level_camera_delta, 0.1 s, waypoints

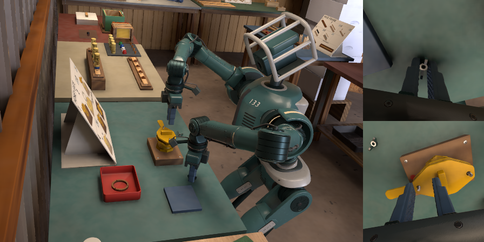R 36 650 1253, 0 100 0, 20 0 -98, 28. L 133 773 1064, 1 100 -1, 28 0 96, 13. Base. Camera 787, 6 46 89, 99 -12 0

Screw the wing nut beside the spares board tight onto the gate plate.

R530500580500548499500 L500500500501499500487 B500500500
